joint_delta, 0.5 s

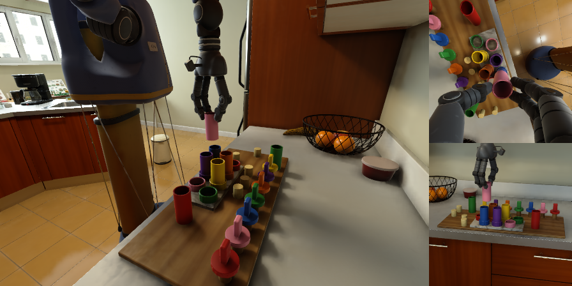R joints -23 120 10 132 -60 10 4, 515 -479 225, 1 1 -100, -77 64 -1, 31, tips 0 -26 176, 15 29 178, -15 27 178. Torso joints 844. Base. Camera 616 -1074 365, -15 92 -37, 99 15 -2

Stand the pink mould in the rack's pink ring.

R615420356454452471373485t500508497i500494498m500492498 B500500500
